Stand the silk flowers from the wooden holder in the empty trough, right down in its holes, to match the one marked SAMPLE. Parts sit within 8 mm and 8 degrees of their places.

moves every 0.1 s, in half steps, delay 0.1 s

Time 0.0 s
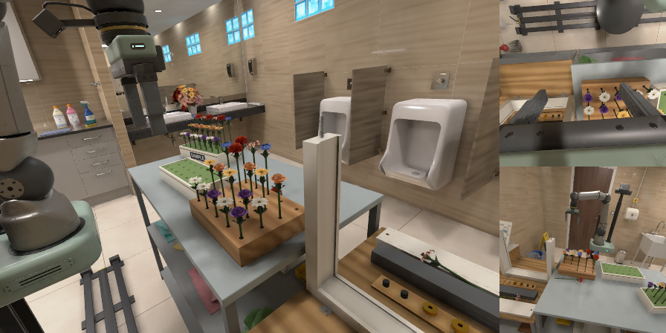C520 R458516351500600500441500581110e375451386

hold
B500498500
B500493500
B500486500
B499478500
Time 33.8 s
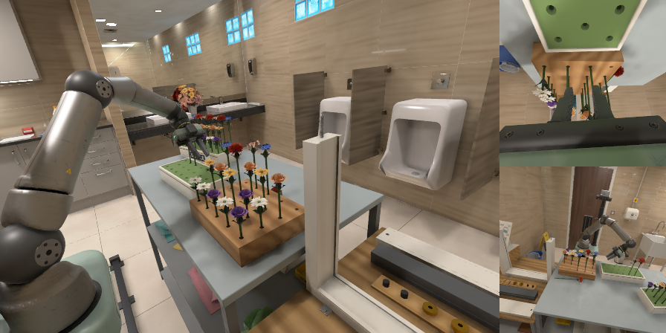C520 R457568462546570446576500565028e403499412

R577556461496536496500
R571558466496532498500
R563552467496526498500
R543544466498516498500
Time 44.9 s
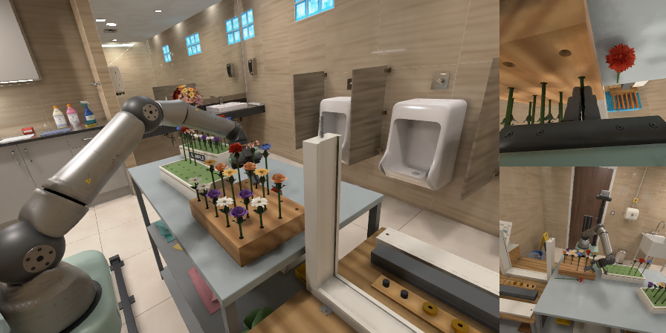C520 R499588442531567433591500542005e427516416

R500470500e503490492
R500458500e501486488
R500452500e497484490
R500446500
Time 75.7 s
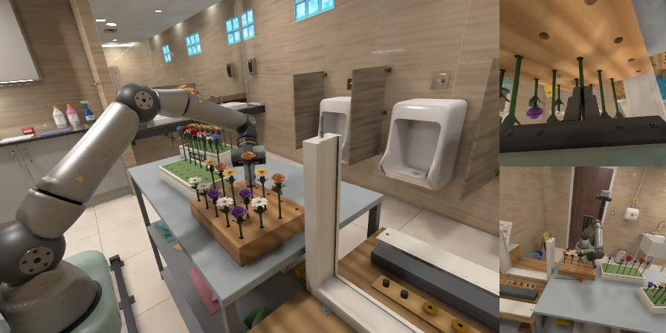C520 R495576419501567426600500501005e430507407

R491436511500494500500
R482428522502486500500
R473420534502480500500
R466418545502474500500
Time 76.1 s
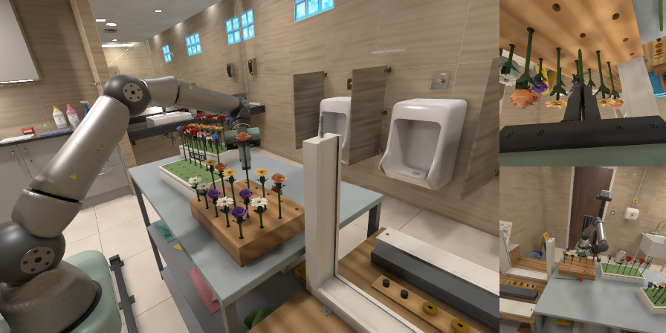C520 R491560424508568427599500511005e424502404

R456422552504470500500
R451430556504468502500
R443448565502466502500
R436466570500466500500
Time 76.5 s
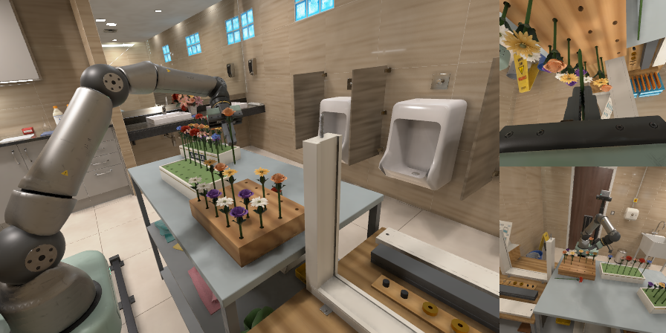C520 R481545437525570433594500535005e414495403

R430482572498466498500
R428496572498464498500
R426506573498464500500
R426512573500466500500e469500513
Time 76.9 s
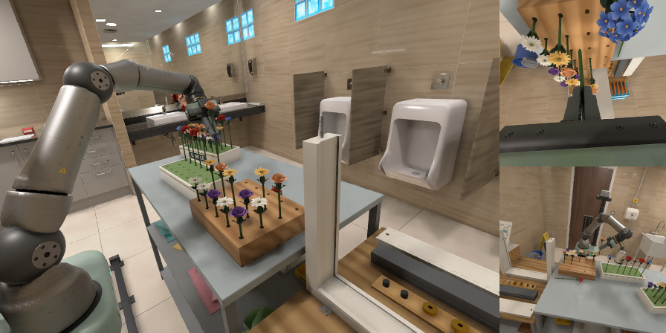C520 R465543453543569442581500559005e404494405

R428520572500468498500
R428524572498468498500
R426526575498468498500
R428528576498466498500
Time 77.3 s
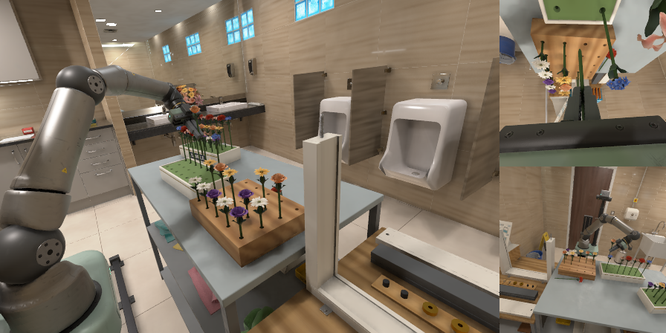C520 R449548470557568453564500577005e396496410

R430530576500466498500
R432534576500466498500
R439540579500466500500
R447546583500466500500
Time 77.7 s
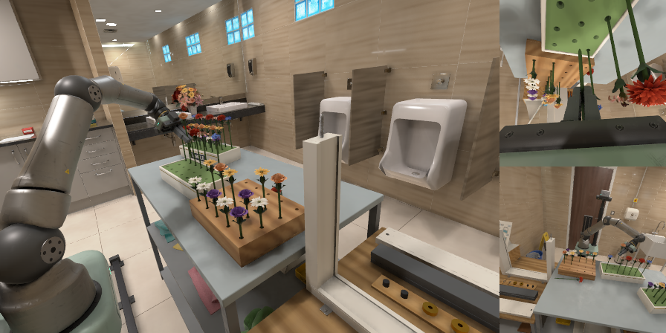C520 R434556487568567469541500591005e389502416

R459556580500466500500
R470562571502470500500
R484554548502480500500
R492538523500488500500
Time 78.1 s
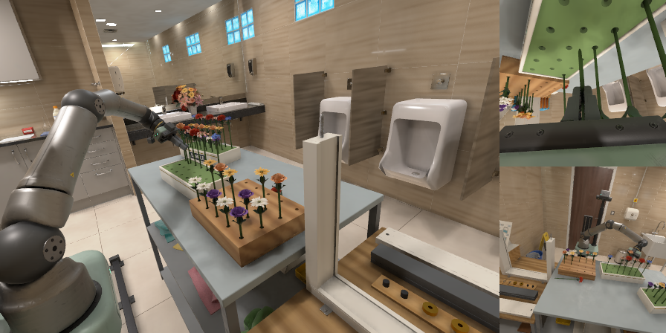C520 R427568502573566484521500598005e385510423

R499520508
hold
hold
hold
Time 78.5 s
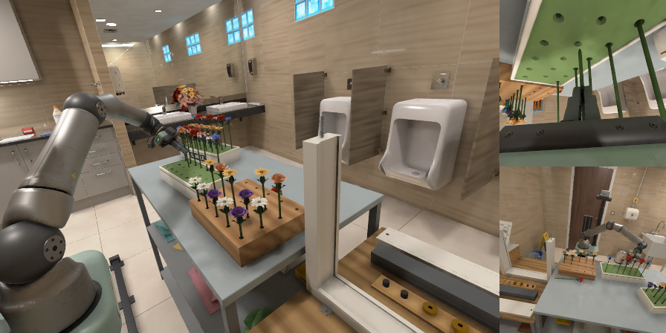C520 R426571503573567486519500598005e385510424

R500512500
R500524498
R500536500
R500542500
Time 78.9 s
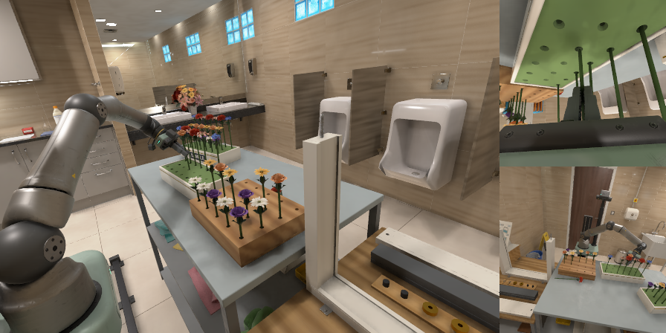C520 R426575503573567486519500598005e385512424

R500546500
R502542500e507512509
R502532502
R502522502
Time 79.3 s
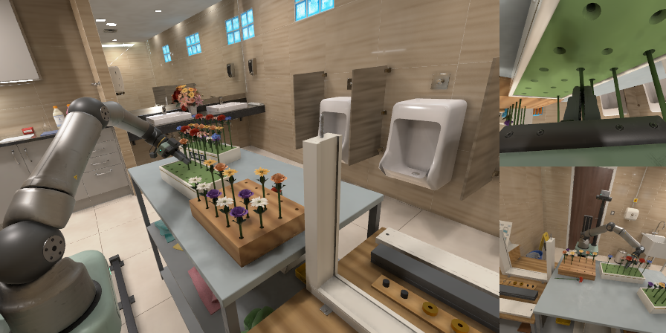C520 R426584503573567485519500598005e386514426

hold
R502504500
hold
hold
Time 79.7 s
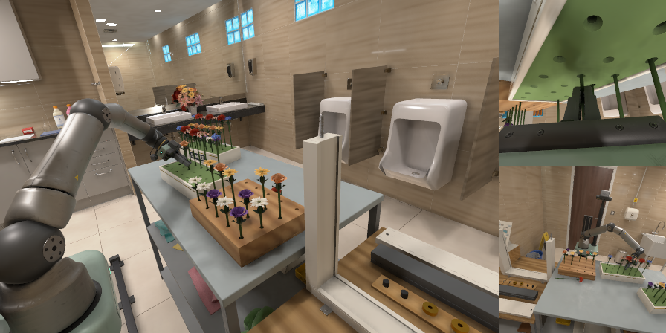C520 R426586503573567486519500598005e386515427

R502500502500500500523
hold
hold
hold
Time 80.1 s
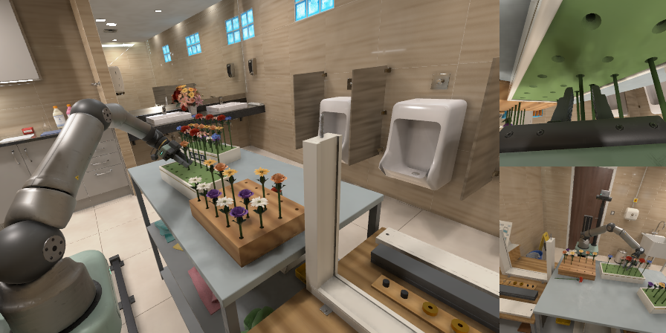C520 R427586503573567486519500598028e386515427

hold
hold
R488490501
R476478502
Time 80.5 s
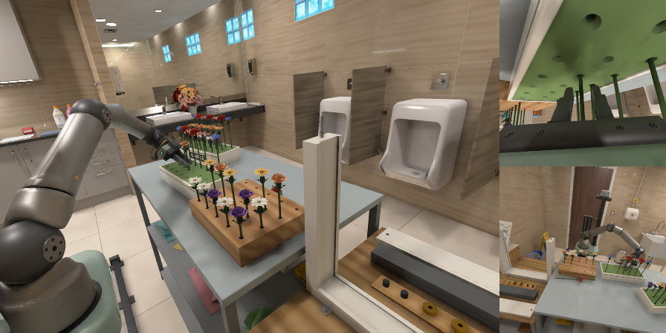C520 R426585503573567486519500598028e385515427

R470470501500502500500
R469466493500506500500
R467454469500512502500
R467444445502520502500
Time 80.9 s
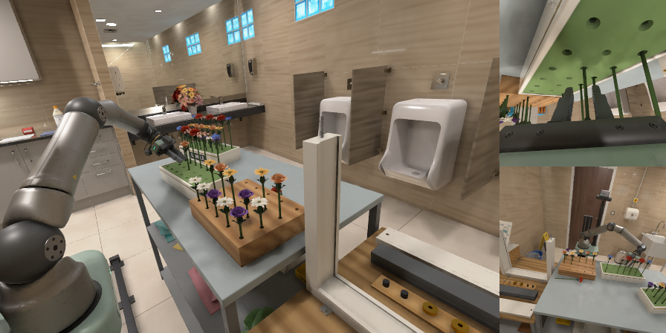C520 R419577501572567482524500597028e382511424

R476442434502526502500
R492446430500528504500
R520448426500530504500
R546452422500534504500
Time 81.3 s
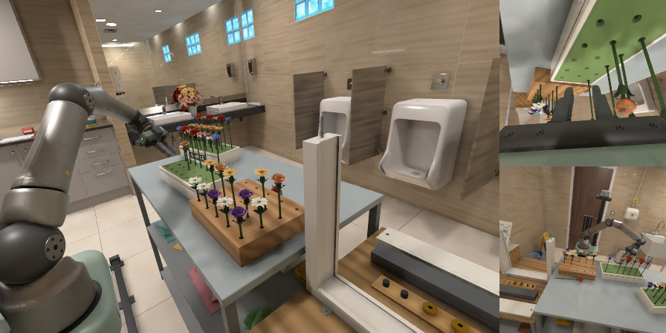C520 R417564485566569469543499590028e383501416

R564460424500534502500
R574464429500532502500
R579468433500532502500
R581470437502530502500
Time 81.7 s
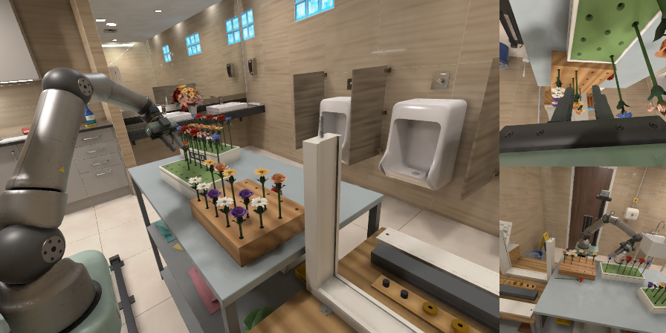C520 R433556469555570455564500577028e390494408

R581472441502528502500
R583474441502528502500
R585478443500528502500
R586478445500528502500e545498488
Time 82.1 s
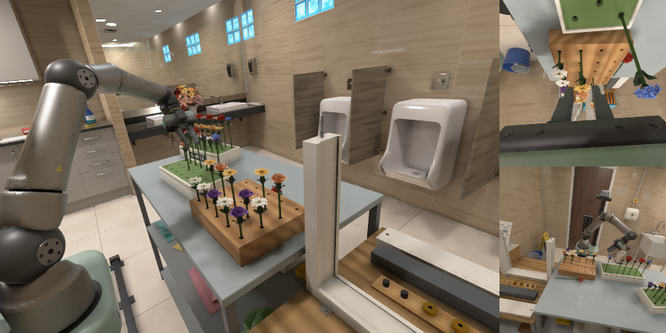C520 R451550456543572445579500561028e398491403

R586482445502528502500e547502488
R585486443502528500500e543504490
R585490443500528500500
R586496445500528500500
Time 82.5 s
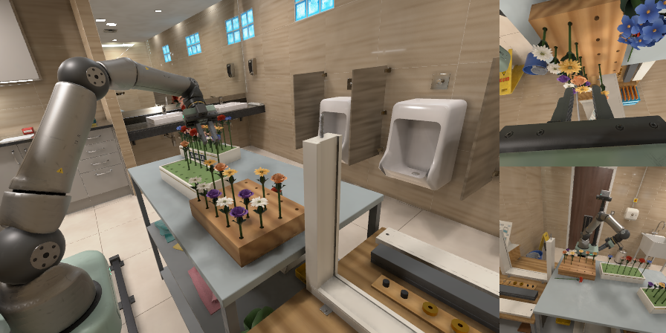C520 R470547443529573438591500542028e409492401

R585506443500526500500
R583514441500526500500
R579530441498526498500
R571544444496524498500
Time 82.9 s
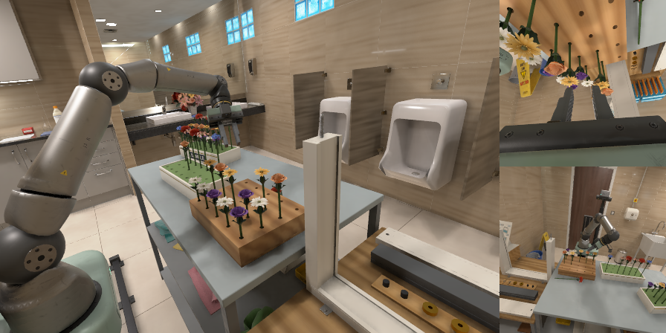C520 R488551430516573433597500523028e419497402

R558562449496522498500
R548578454494518499500
R539588459494514499500
R533590461494512499500
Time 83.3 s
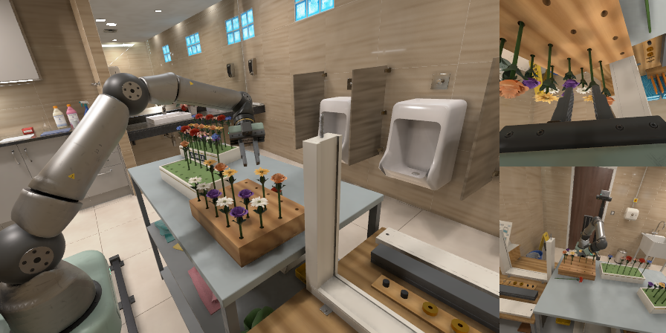C520 R499567419506570428600500508028e429504404

R529582461494512501500
R523572464496510500500
R513554465
R503538468
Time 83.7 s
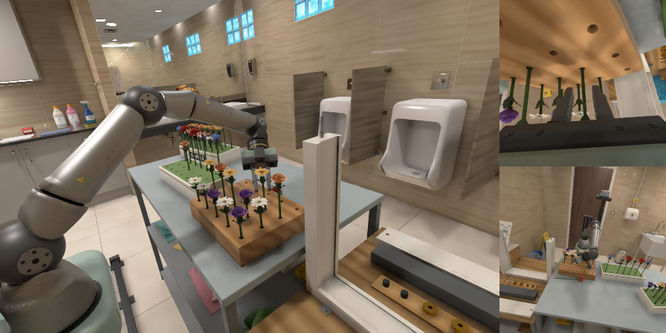C520 R504583411501567426600500501028e435510406

R502528472500500500500
R502520476e507496489
R501512486e505496492
hold
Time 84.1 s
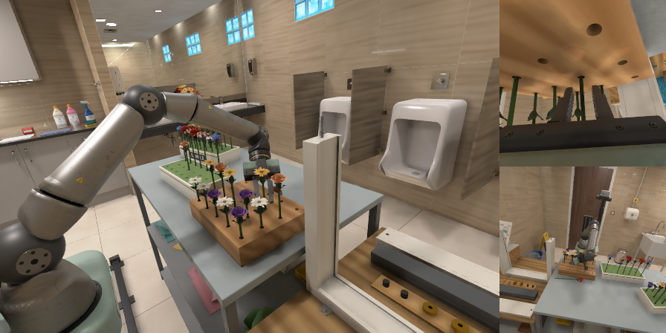C520 R505588405501567426600500501028e436509404

hold
hold
R500498500500500500472
hold
R500500500
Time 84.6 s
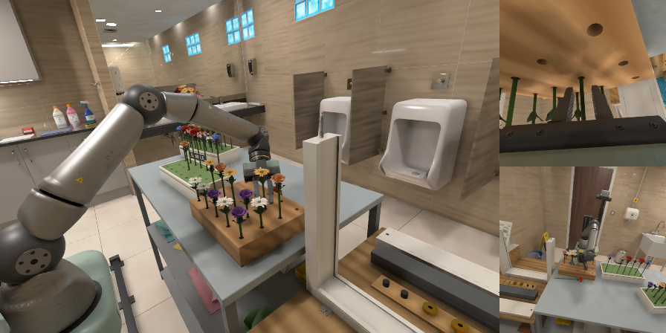C520 R504587406501567426600500501005e436509404

hold
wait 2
R500486500
R500470500
R500458500
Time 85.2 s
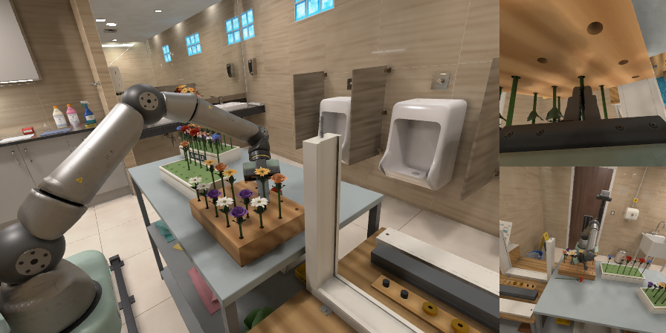C520 R504585406501567426600500501005e435508403

R500452500
R500448500
R498444502
R489444515500496500500
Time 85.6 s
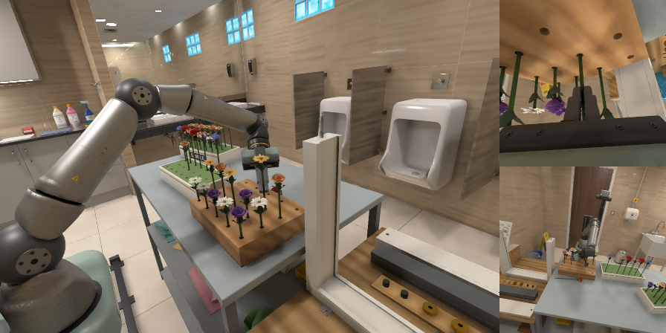C520 R504575406501567426600500501005e433504401

R477442532500490500500
R462438549500484500500
R453434562500480500500
R448436569502476500500
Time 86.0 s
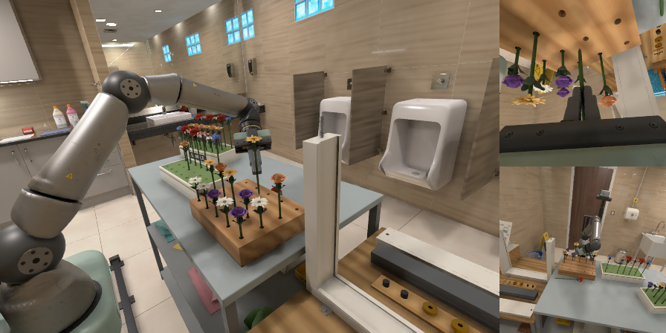C520 R498561414508568427599500511005e425499401

R446440571502476500500
R442444571502476500500
R438452574500474502500
R434462574500472500500
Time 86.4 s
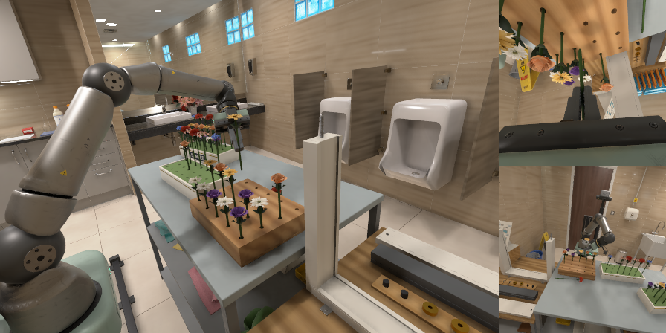C520 R486548430522569431596499530005e415495402

R430472574500472500500e464490503
R424478573500470500500
R422486571502470502500
R418494571500470502500
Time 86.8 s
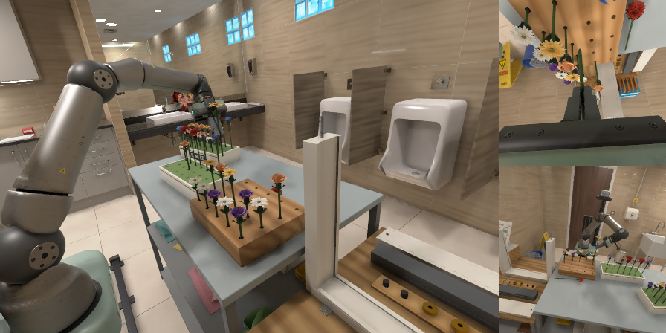C520 R470542447537569438586499550005e406493403

R418500569500470500500
R415506567500468500500
R415510567500468500500
R417516567500468500500
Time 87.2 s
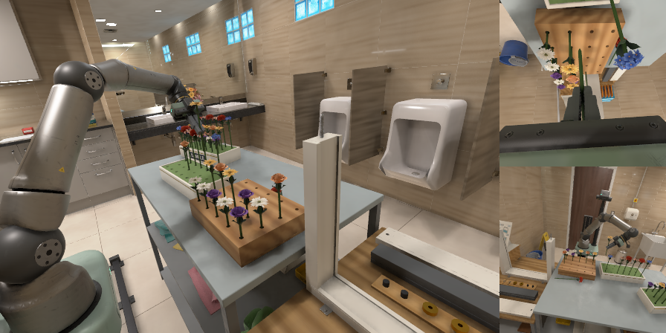C520 R451542462550569448572500570005e397493406

R418518569500468500500
R418518571500468500500
R420522575500466500500
R426526579500466500500
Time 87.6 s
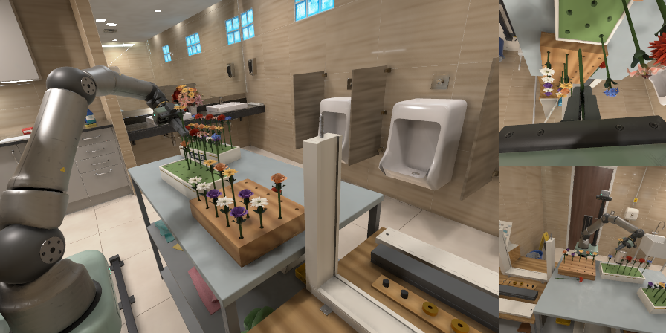C520 R433546478562569462552500585005e389497411

R431530582500464500500
R439534587500464500500
R448538591502464498500
R458546594502462498500
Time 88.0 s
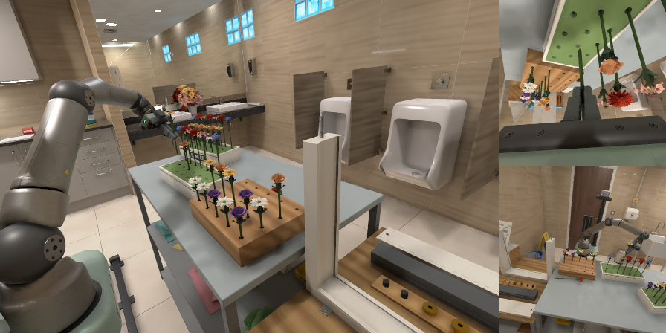C520 R418553497570569480528500596005e382506420

R466550597500462498500
R476554594500464496500
R479556588502468498500
R485548561502476498500
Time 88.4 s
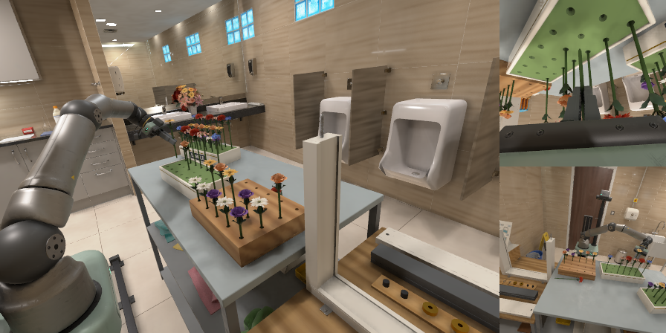C520 R411565518574567499500501600005e378520430

R495536535502486498500
R499518514
hold
hold
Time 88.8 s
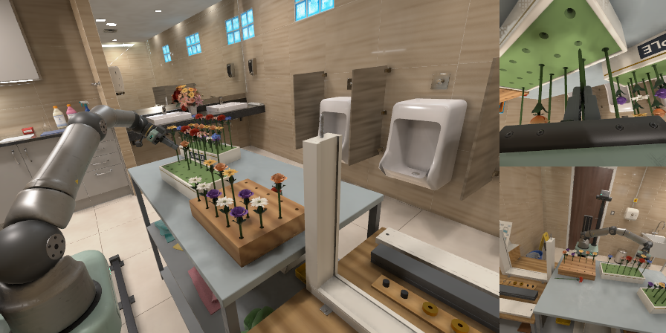C520 R409571525574567507491500600005e377524431

hold
R500510498
R500524498
R500536500
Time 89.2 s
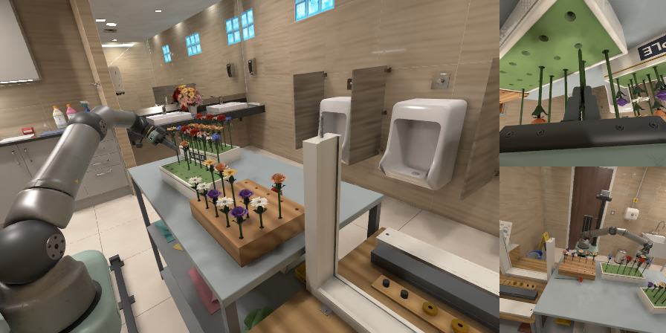C520 R409573525574567507492499600005e377524432

R500544500e508510505
R502546500
R502542502
R500532502
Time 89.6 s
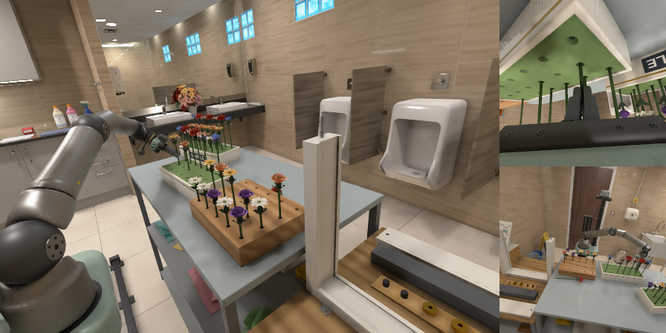C520 R409583525574567506492500600004e378526433

R500522502
hold
R502504502
hold
hold
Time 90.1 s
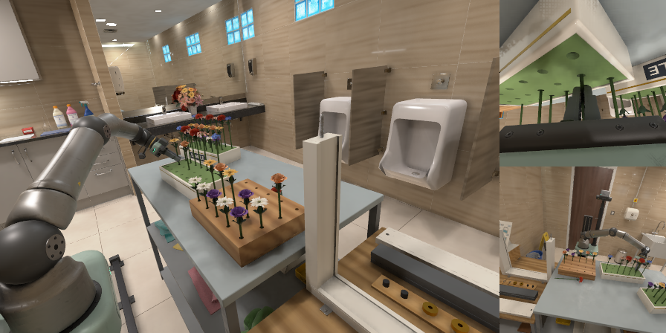C520 R409585525574567506492500600005e378527433

R502502502500500500523
hold
hold
hold
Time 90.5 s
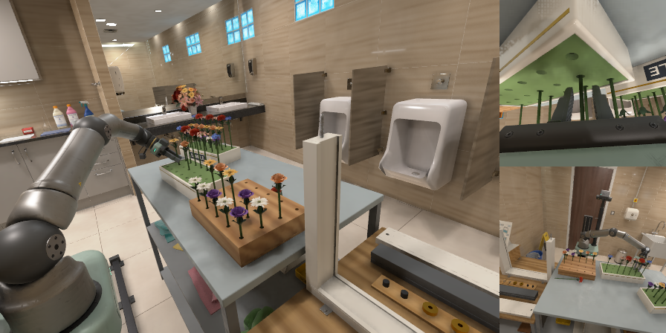C520 R410586525574567506492500600028e378528433

R498500500
hold
hold
hold
R488488499
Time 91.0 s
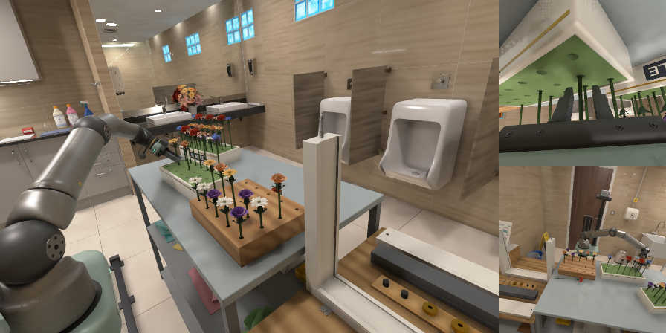C520 R409586525574567506492500600028e378527433

R476476496
R471470490
R474468482500504500500
R476456456500512498500
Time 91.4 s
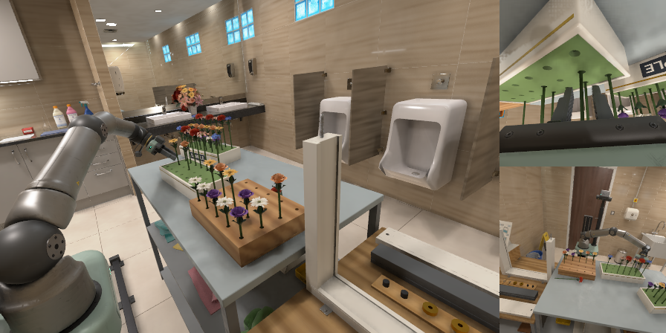C520 R405581523574567506492500600028e375524431

R482444431500518496500
R493440416500522496500
R507444413500526498500
R531450411500530500500
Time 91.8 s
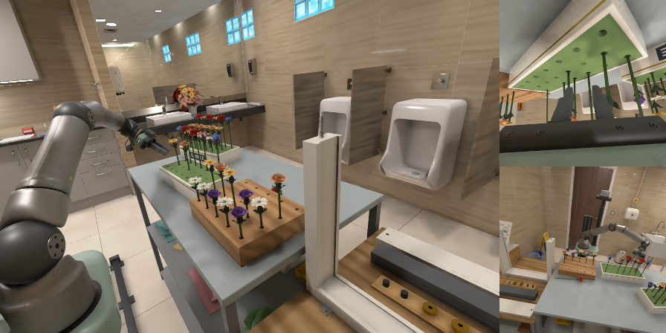C520 R401569508576565496506500600028e374510422

R553456411498534502500
R567464416498538502500
R576468421500538504500
R580472425500538504500
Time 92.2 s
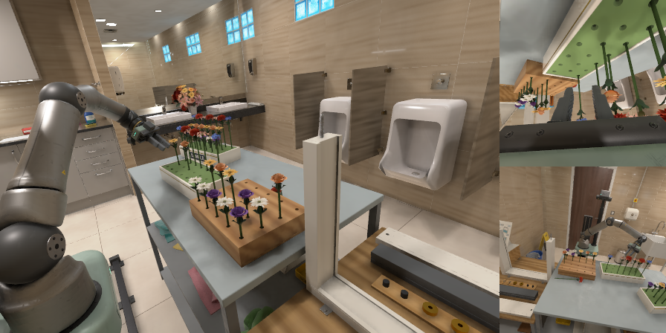C520 R413560489572566477531500595028e381500414

R582474427500538504500
R582478431502538504500
R585478433502538504500
R585478435502536504500
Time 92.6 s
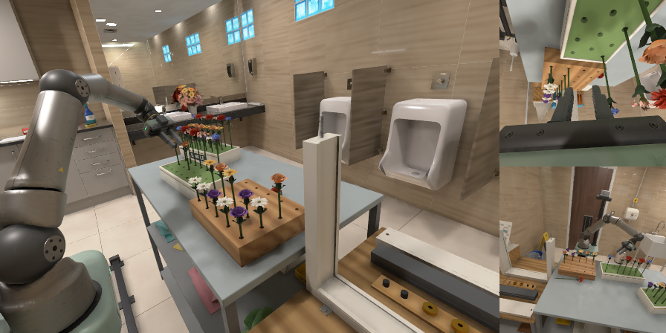C520 R431554473560569459557499582028e389494408

R585480439502534504500
R585482439502534504500e549492484
R587486438502536504500
R587488436504534504500
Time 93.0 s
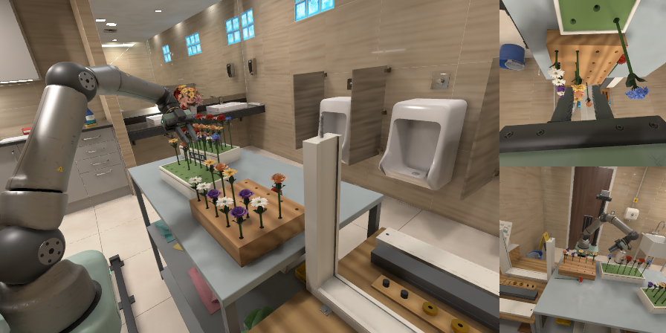C520 R450550459545571446577500564028e399493405

R585490437504534502500
R585492437502534502500
R585500437502532502500
R583506435502530500500
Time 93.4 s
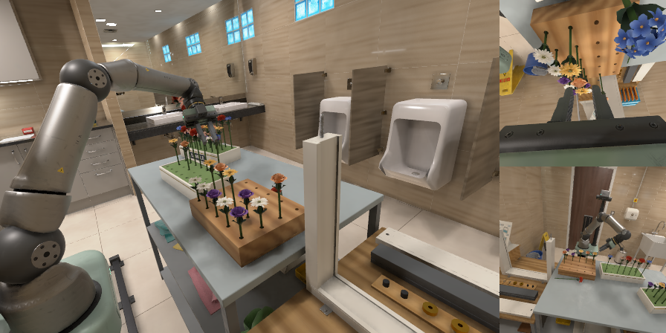C520 R469548445528574438591500542028e409493402

R581510433502528500500
R581518435500528500500
R579526433498526498500
R573540434498522498500
